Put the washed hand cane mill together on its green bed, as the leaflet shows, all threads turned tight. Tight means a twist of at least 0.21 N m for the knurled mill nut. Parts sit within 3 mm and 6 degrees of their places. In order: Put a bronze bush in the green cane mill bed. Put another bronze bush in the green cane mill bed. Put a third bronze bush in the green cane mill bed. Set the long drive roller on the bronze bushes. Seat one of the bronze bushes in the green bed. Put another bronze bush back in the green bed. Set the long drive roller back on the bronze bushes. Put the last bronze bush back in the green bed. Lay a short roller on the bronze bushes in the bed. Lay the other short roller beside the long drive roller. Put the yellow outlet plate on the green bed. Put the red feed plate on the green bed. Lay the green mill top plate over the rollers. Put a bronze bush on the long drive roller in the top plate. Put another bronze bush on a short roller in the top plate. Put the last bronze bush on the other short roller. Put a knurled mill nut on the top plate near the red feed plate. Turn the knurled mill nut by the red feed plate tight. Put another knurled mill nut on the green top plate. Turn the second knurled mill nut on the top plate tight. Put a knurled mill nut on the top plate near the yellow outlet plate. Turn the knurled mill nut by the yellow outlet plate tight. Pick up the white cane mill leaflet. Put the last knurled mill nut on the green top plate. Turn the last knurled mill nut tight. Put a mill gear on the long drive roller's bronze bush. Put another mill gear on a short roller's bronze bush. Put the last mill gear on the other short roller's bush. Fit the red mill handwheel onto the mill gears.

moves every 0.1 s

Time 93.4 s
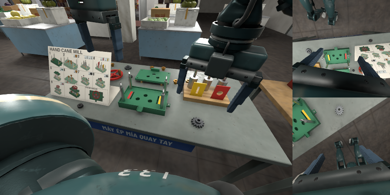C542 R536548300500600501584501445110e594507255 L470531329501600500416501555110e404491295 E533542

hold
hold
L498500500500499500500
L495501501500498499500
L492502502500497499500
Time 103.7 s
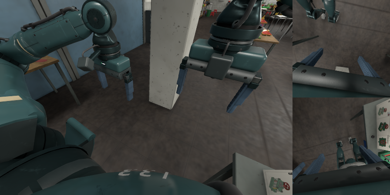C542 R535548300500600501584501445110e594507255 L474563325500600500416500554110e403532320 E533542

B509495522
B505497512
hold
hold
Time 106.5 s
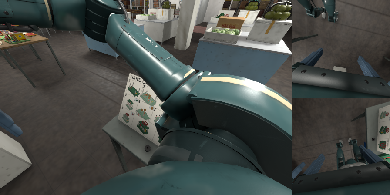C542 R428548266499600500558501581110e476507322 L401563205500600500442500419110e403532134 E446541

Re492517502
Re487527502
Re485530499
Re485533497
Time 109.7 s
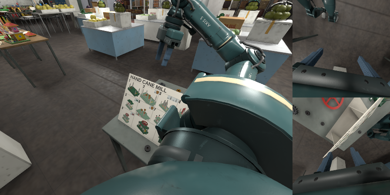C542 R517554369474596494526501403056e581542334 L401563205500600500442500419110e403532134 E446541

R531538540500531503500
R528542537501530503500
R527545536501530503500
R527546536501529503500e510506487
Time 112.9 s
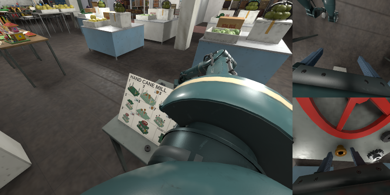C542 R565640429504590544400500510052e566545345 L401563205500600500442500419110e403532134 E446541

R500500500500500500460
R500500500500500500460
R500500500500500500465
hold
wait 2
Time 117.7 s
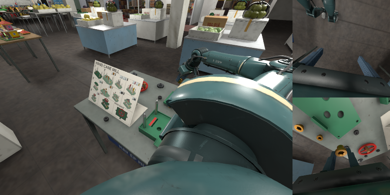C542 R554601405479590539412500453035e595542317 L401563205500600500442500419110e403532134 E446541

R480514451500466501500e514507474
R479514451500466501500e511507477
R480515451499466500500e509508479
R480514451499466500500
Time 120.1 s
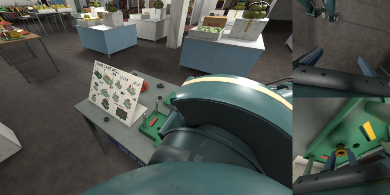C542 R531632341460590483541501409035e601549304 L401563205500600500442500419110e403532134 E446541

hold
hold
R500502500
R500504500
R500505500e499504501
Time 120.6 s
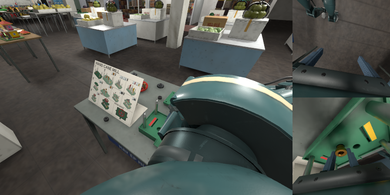C542 R531633341460590483541501409035e601549304 L401563205500600500442500419110e403532134 E446541

R501506500e499504501
R501506500e499503501
R500505500
R500505500
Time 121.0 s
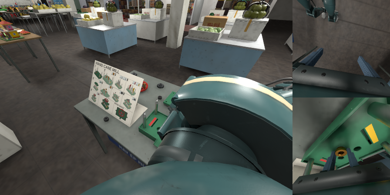C542 R531636341460590483541501409035e601550305 L401563205500600500442500419110e403532134 E446541

R500505500
R500505500500500499511
R500504500
R500500500500500500500
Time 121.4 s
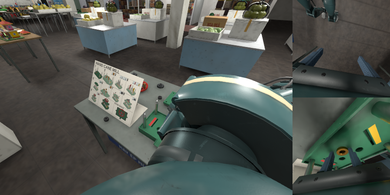C542 R531636342460590483541501409045e600550306 L401564205500600500442500419110e403532134 E446541

hold
hold
hold
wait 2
R500499500
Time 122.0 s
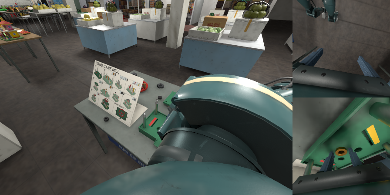C542 R531636341460590483541501409046e600550306 L401563205500600500442500419110e403532134 E446541

R500491500
R501482502500501500500
R505477512500508499500
R511478524500517499504e504498489
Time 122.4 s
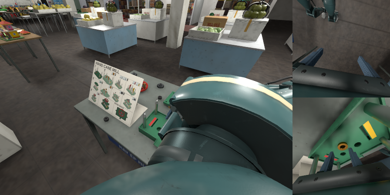C542 R532630343460590485537501407046e602548303 L401563205500600500442500419110e403532134 E446541

R517483536499524498500e503500492
R521488543499529498506e501500497
R523490547500531498500e500498501
R523490546500531497500e499498504
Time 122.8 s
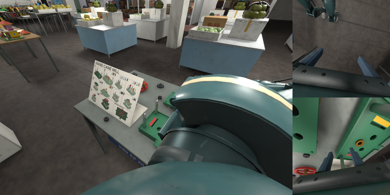C542 R542623363460591503491500400052e602548302 L401563205500600500442500419110e403532134 E446541

R524489547500531497500e498497507
R524490546500531497503e496495512
R524491545500531498500e495495514
R524490545499532498500e494497515
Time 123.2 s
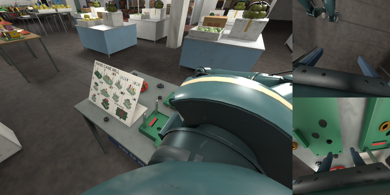C542 R552618383468593520447500415055e601546306 L401563205500600500442500419110e403532134 E446541

R525490545499531498500
R525490545499531498500
R525490544498532498500
R525489544498532498500e485497525
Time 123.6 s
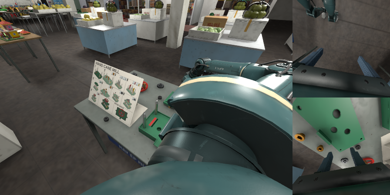C542 R563614402482594529414499450055e596544316 L401564205500600500442500419110e403532134 E446541

R526489544498531498500
R525490543498531499500
R524491541498530499500
R522491537499527499500
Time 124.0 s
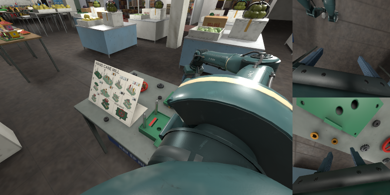C542 R574610420496595530400499492055e586542329 L401564205500600500442500419110e403532134 E446541

R517493528499521498500
R511496518499514499500
R505498509
hold
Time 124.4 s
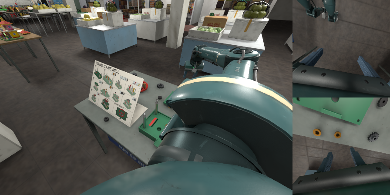C542 R578608427502596529400499510055e578542337 L401564205500600500442500419110e403532134 E446541

R501500500500500499500
hold
R500501500
R499505500e502507499 L500505500e500505500
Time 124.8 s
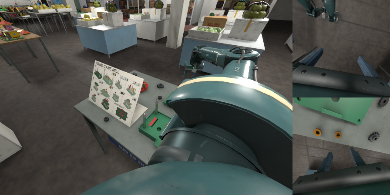C542 R578608427503596529400500510055e578541337 L401564205500600500442500419110e403532134 E446541

R500513500e502515499 L500513500e500513500
R500520500e501521499 L500520500e500521500
R500525500e500523500 L500525500e500524500
R500527500e500524500 L500527500e500525499
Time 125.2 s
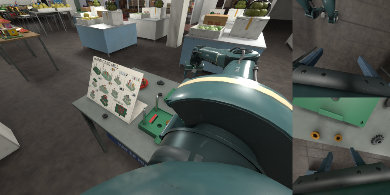C542 R578608427503596529400500510055e578542337 L401564205500600500442500419110e403532134 E446541

R500526500e500523500 L500526500e500524499
R500521500e501521500 L500521500e500522500
R500514500e502519499 L500514500e499518501
R500505500
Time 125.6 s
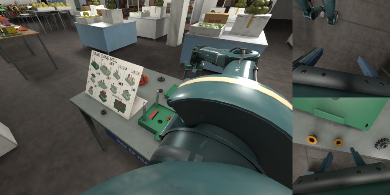C542 R578608427503596529400500510055e578541337 L401563205500600500442500419110e403532134 E446541

hold
hold
hold
R500501500
R501501499
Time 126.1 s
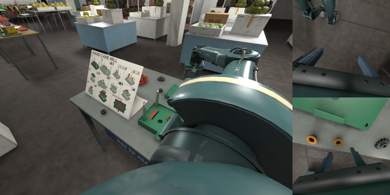C542 R578608427503596529400500510055e578542337 L401563205500600500442500419110e403532134 E446541

R504503497 L500500500
R507504496
R505502497
hold
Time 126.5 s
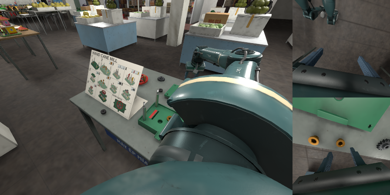C542 R580609426503596529400500510055e579542336 L401563205500600500442500419110e403532134 E446541

hold
R500509501
R500519502501500501500
R500527503
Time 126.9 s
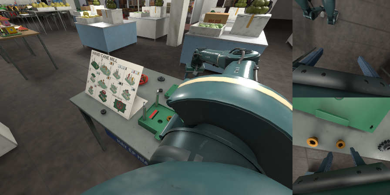C542 R580613426502595530400499510055e578542337 L401563205500600500442500419110e403532134 E446541

R500528503
R501523504
R501516503
R500508502
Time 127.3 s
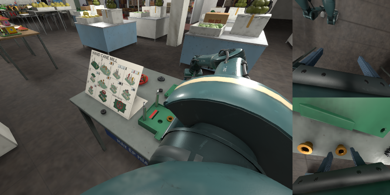C542 R580622427502595530400499510055e572543341 L401563205500600500442500419110e403532134 E446541

hold
hold
R500500500501500500460
R500500500501500500460
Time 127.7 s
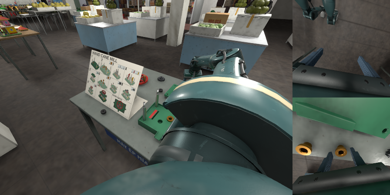C542 R580623428502595530400499510055e572543342 L401563205500600500442500419110e403532134 E446541

R501500500500500500460
R500500499499501500460
R500500499500500500465
R500500500500500500500
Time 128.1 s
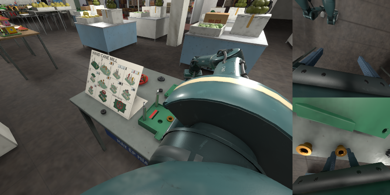C542 R580623428502595531400499510034e572543341 L401563205500600500442500419110e403532134 E446541

hold
hold
hold
R499492500500499500500
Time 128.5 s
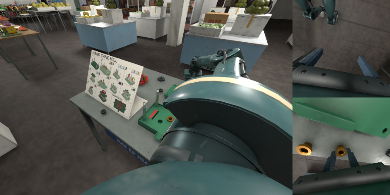C542 R580623428502595530401499510034e572543342 L401563205500600500442500419110e403532134 E446541

R497481498500497500500
R492468494500491500500
R484460489500485500500
R472467480500481500500
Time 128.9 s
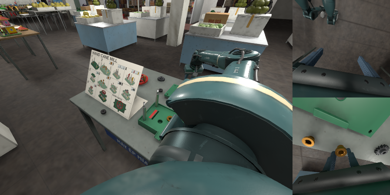C542 R576611425499595530400500497034e580542335 L401563205500600500442500419110e403532134 E446541

R462480472500479500500
R456492467500480500500e519502480
R452498464500480500500e516502482
R452501464500480501500e511501487
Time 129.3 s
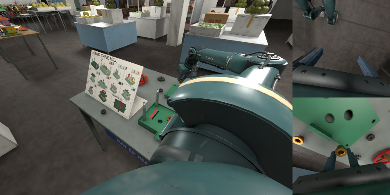C542 R558605412491595530405501468034e589542326 L401563205500600500442500419110e403532134 E446541

R452502464499480501500e507500491
R454502465499481500500e504499495
R459501468499483500500e502500497
R469501476499487501500
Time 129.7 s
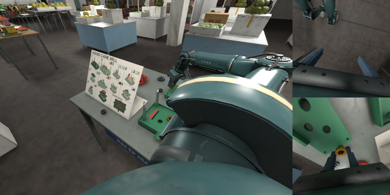C542 R539605398483595526418501443034e591542323 L401563205500600500442500419110e403532134 E446541

R480501485499492501500
R490501492499496500500
hold
hold
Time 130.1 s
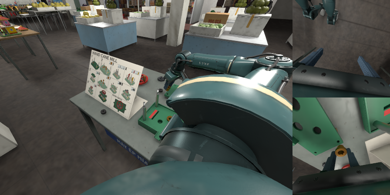C542 R534605393481595524423500437034e591542323 L401564205500600500442500419110e403532134 E446541

hold
B496500500
B485500500
B469500499
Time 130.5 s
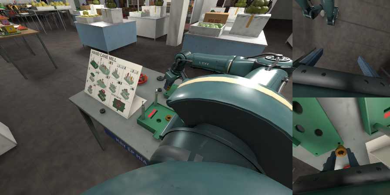C542 R534605393481595524423500437034e591542324 L402564205500600500442500419110e403532134 E446541

B455500499
B446500499
B446500499
R499500500 B451500499
